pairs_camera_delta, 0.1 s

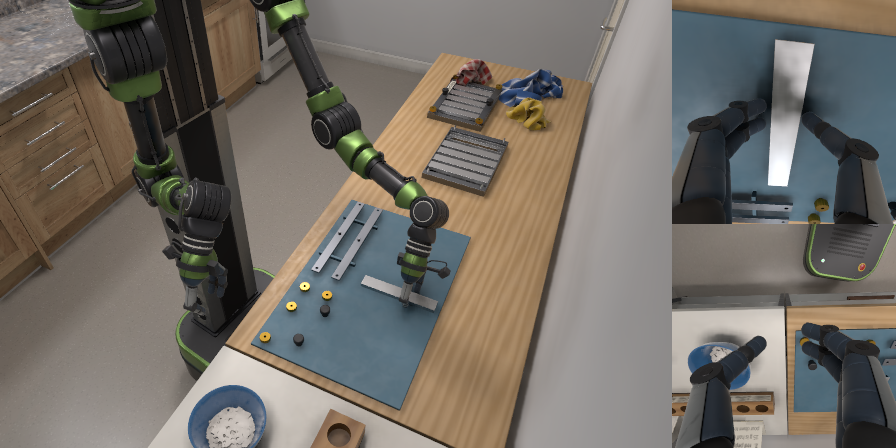R -275 163 1086, 1 72 69, 38 -64 67, 39, tips 0 -28 145, 12 27 147, -12 27 147. L 188 179 1284, 0 72 69, -43 63 -65, 39, tips 0 29 145, 12 -27 146, -12 -28 147. Base. Camera 1904, 0 -72 -69

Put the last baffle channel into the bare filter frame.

R: position x=+0 y=+0 z=+0 rotation rx=-0.1 ry=+0.0 rz=+0.1 thumb thumb_x=+0 thumb_y=+0 thumb_z=+0 index index_x=+0 index_y=-1 index_z=+0 middle middle_x=+0 middle_y=+0 middle_z=+0 | L: position x=+1 y=+1 z=+1 rotation rx=-0.1 ry=+0.0 rz=+0.0 grip=-1 thumb thumb_x=+0 thumb_y=-2 thumb_z=+0 index index_x=+0 index_y=+2 index_z=+0 middle middle_x=+0 middle_y=+2 middle_z=+0 | base forward=+0 left=+0 turn_left=+0.0
